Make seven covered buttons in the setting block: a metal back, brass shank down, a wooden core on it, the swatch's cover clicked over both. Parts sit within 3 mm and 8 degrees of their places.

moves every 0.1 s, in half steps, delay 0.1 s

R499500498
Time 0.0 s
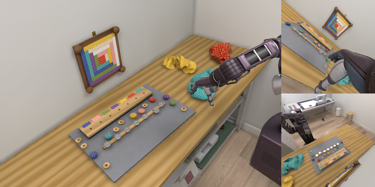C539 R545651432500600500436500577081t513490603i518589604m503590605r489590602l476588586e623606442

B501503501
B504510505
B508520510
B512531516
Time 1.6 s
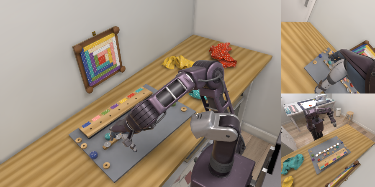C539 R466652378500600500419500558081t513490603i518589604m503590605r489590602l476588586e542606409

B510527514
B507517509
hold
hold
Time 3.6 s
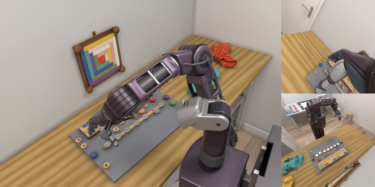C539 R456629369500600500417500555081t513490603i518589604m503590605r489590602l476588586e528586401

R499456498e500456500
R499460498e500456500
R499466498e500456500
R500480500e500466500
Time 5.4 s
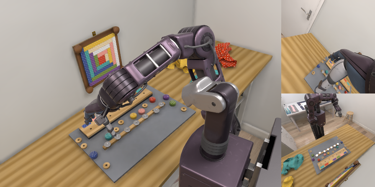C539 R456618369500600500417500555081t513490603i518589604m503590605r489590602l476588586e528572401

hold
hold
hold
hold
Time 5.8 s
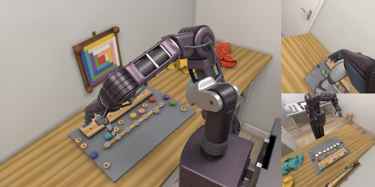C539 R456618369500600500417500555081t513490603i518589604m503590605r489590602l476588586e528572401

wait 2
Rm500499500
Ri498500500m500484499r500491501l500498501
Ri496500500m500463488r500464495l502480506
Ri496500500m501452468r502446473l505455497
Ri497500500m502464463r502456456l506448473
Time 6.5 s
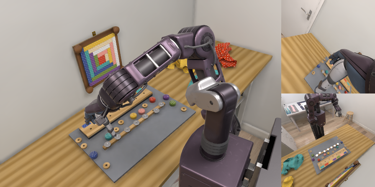C539 R456618369500600500417500555074t513490603i515589604m503563600r489566602l477576590e528572401

Rm502483472l504466460
Rm501496488
Rm500499494l500500487
Rm500500496r500500498l501500498
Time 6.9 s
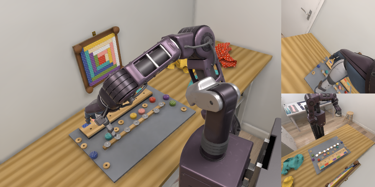C539 R456618369500600500417500555061t513489603i513589604m505537566r491533560l482532553e528572401

R499500497498500499500r500500498l500500498
R501504491492500498500
R501512482481498496500r500500498
R504518470467498493500
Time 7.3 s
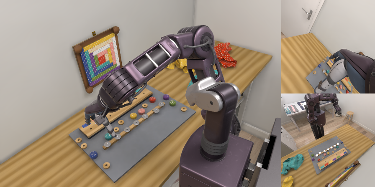C539 R457619368501600496417503555061t513489603i513589604m505537563r491533558l482532551e528573401

R506520457453500489500e486514531
R509518445441502486500r500500499e485518538
R512510435427504483500e481524549
R513496429414508477500e477532559
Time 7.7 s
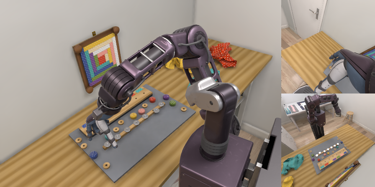C539 R458622357509592461418529550061t513489603i513589604m505537563r491533556l482532550e525575407

R513476429403514471500e475540567
R508454435394520464500e474550573
R500430452386526457500e476558576
R485408478380534448500e479568580
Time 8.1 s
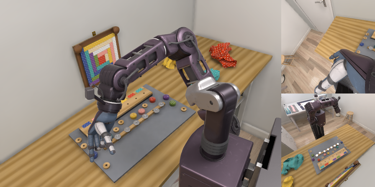C539 R461614342516542411434572522061t513489603i513589604m505537563r491533556l482532550e520583420

R466396515376542439500e482578582
R443398555373548428500e487588582
R423414596374550418500e493594579
R407446636373552408500e501602574
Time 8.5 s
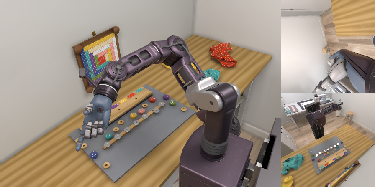C539 R452591347485457411470588462061t513489603i513589604m505537563r491533556l482532550e517598436

R398492667376554400500e510606571
R399546684381552391500
R415600686384548386500
R439648673390544383500e536604546
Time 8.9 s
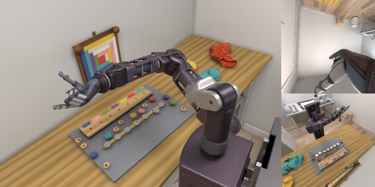C539 R430592384420444481495539408061t513489603i513589604m505537563r491533556l482532550e519618450

R472684660394542380500e546602541
R512696674401548384500e570594539
R559678705412558398500e604574535
R600650713428564414500e625552529
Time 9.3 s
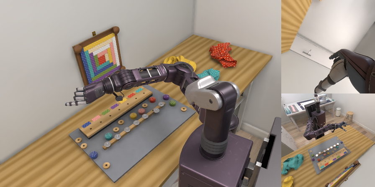C539 R426632423407527526468479408061t513489603i513589604m505537563r491533556l482532550e529639459

R632628690439562425500e628538514
R651610655444556430500e623522504
R657592617448548438500e614508495
R656574586452542444500e602504488
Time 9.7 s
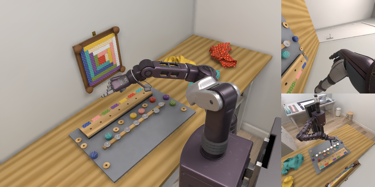C539 R455660460450580532422474443061t513489603i513589604m505537563r491533556l482532550e554648463

R648554561458538453500e589502482
R634538541464532458500
R616524524469526466500
R594514513474520473500
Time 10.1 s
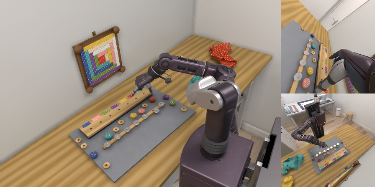C539 R486672471485598513405489471061t513489603i513589604m505537563r491533556l482532550e574648460

R574506508480514479500
R552502502486510485500
R530500501492506491500
R510500499
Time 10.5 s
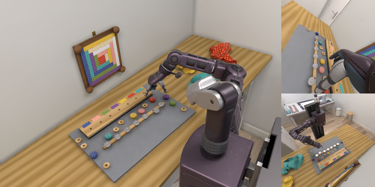C539 R501673472499600500402499481061t513489603i513589604m505537563r491533556l482532550e583645457

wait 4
R499498497
hold
hold
hold
R497512501502488501500t500510501i500490501
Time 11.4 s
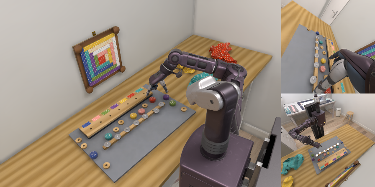C539 R501673472500600500402500481061t513489603i513589604m505537563r491533556l482532550e584645456

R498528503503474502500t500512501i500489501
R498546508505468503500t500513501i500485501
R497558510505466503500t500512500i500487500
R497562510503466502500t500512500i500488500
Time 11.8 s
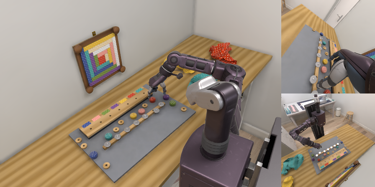C539 R501679474498600502405499467044t513501605i513577605m505537563r491533556l482532550e582646457

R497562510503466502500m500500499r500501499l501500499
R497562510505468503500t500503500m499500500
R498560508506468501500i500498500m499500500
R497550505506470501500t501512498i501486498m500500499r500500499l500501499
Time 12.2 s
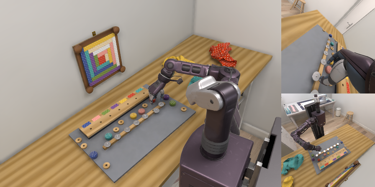C539 R500692476496600504416498446027t513512605i513566605m505537562r491534555l482532550e578650458

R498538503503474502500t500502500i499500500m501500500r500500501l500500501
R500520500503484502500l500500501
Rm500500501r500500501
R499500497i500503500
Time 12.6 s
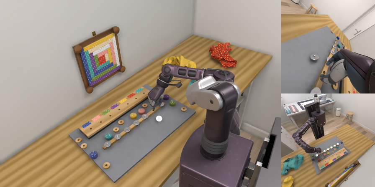C539 R500700477494600505427499432022t513515604i513562605m505537562r492534556l482533550e574653459

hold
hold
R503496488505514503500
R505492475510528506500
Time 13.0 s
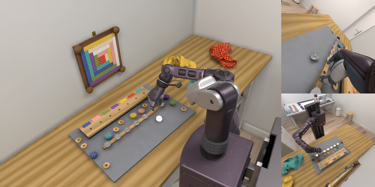C539 R500700477493600506427499432025t513513605i513565605m505536562r492534556l482533550e574654459

R507492460514534508500
R507496453515534506500
R507502448514534508500
R508506451514534508500
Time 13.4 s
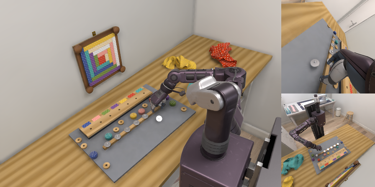C539 R501699470492598518413502452025t513513605i513565605m505537562r492534556l482533550e585648456

R506508457514530508500
R502510469509526508500
R499506481506516506500
R500504493
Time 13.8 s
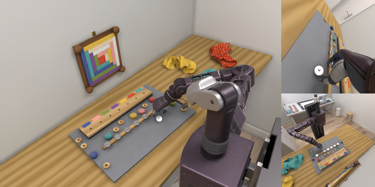C539 R503701463491596528405500470025t513513605i513565605m505537562r492534556l482533550e592644452

hold
hold
hold
R497512501
R498524503
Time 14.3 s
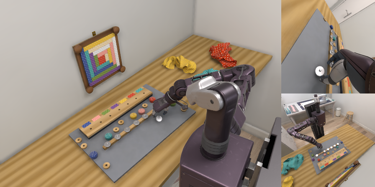C539 R503701462491595529404500471025t513513605i513565605m505537562r492534556l482533550e592643452

R499526502
R500522500500498500500
R498520499
R497518501
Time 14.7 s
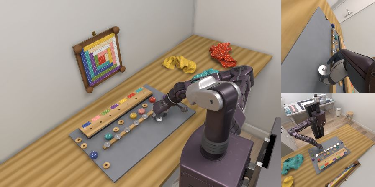C539 R503706463491595529404500471025t513513605i513565605m505537562r492534556l482533550e591645452

R497512501
hold
hold
hold
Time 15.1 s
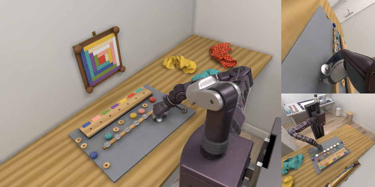C539 R502709463490595529405499470025t513513605i513565605m505537562r492534556l482533550e590646453

R499498497
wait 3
Rt500506500i500495500
hold
Rt500506500
Rt500504500i500496500
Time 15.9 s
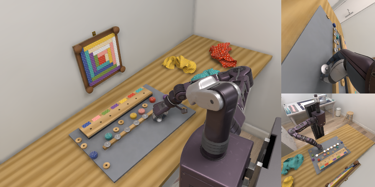C539 R502709463490595529405499470019t513518605i513562605m505536562r492534556l482533550e590646453

Rt500502500i500498500r500500499
Rt500502499i500497499m500500498r500500498l500500499
Rt500504499i500496499l500500498
Rm500500498r500500498
Rm500500498r500500498l500501498
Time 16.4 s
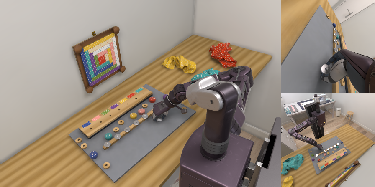C539 R502709463490595529405499470018t513519604i513561605m505537561r492534554l482533549e590646453

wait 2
R499492497
R499484497
R499472497
R496464502498502499500
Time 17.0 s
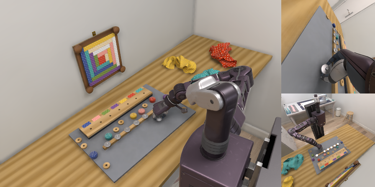C539 R502707463490595529405499470017t513519604i512561605m505537559r492534553l482534547e591645453

R480458526489510498500
R463458552478520499500
R449466568472524500500
R447476575470524499500
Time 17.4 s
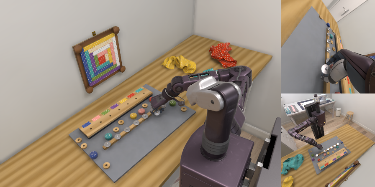C539 R499699468493597522403498477017t513519604i512561605m505537559r492534553l482534547e588646454

R446484577471524497500
R445488579473524498500
R445494579475524499500
R446498580473524498500
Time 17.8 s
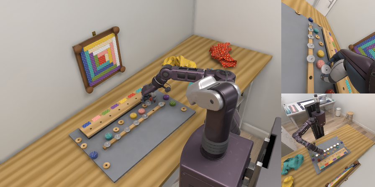C539 R488696484496600501400496495017t513519604i512561605m505537559r492534553l482534547e573654459

R446502580473526498500
R447506575475526499500
R456508564478524499500
R467510548480520498500
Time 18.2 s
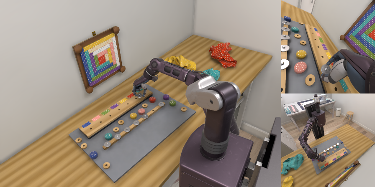C539 R477696500495598482401497513017t513519604i512561605m505537559r492534553l482534547e550658462

R484506523489512498500
R496502507
hold
hold
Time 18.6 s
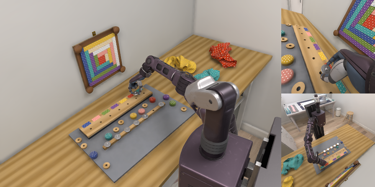C539 R472697506494596472402500522017t513519604i512561605m505537559r492534553l482534547e535656460

hold
hold
hold
R504498498
hold
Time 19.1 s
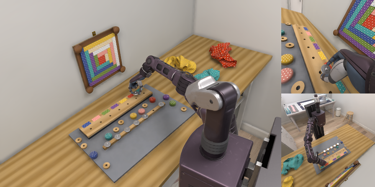C539 R472697506494596473402500522017t513519604i512561605m505537559r492534553l482534547e536656460

R502498497
hold
hold
R498510487
R496520479
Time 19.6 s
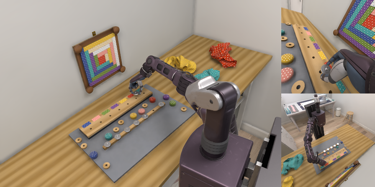C539 R473698506494596473402500522017t513519604i512561605m505537559r492534553l482534547e536657460

R498522483
R501518491
R499514497
R499510497
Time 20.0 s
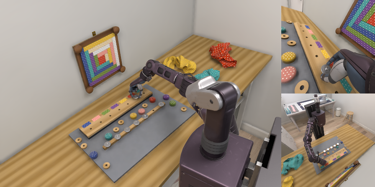C539 R472702504494596473402500522017t513519604i512561605m505537559r492534553l482534547e539660460

hold
R502502497
hold
hold
R499498497500498500500t500503500i501497500
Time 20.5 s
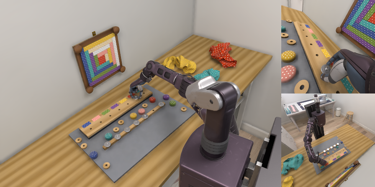C539 R472704504494596473402500522017t513519604i512561605m505537559r492534553l482534547e539660460

Rt500501500i500499500
R499498497500496500500t500499500i500501500
R500496496t500497500i500503500
R499486497502496501500t500494500i500505500
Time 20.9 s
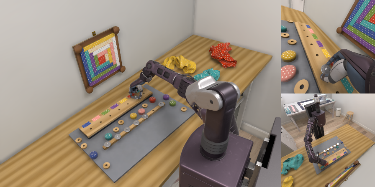C539 R472703504494596473402500520019t513518605i512562605m505537559r492534553l482534547e537660460

R501472498t500489500i500510500m500500502r500500501l500500501
R502460497500498500500i500508500r500500502
R502456497i500505500m500500503e504474505
R499470497r500500502l500500501
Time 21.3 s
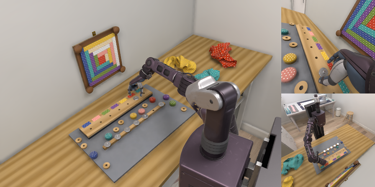C539 R472698504495596473402500518033t513508605i513571605m505536561r492534554l482534548e537658460

hold
R502498497
hold
hold
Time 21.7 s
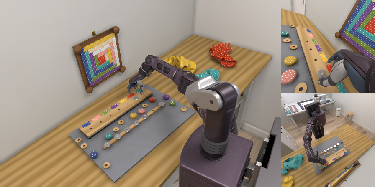C539 R472695504495596473402500518035t513507605i513572605m505536562r492534555l481534549e538656461

Ri500501500m500500501
R499498497t500496501i502505501m500501510
Rt500490500i504512500m499512529
Rt500485499i506512500m499537540
Rt500487498i505512499m500549532
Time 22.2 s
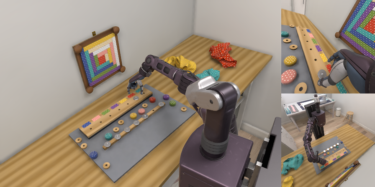C539 R472695504495596473402500518042t513503605i514577606m505537574r492534555l481534549e538656461

Ri504507499m501538514
Rm501523501
Rm501509499
hold
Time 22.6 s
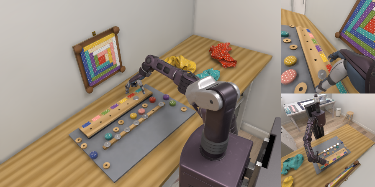C539 R472695504495596473402500518081t512490603i520589604m505585605r492534555l481534549e538656461

R510494494505504499500t500516501i500489501m500488500l501499501
R529488487511508497500i500486501m500488500
R552484475514512496500t500514500i500487500m500488500
R573486466515514497500t500511500i500490500m500488500
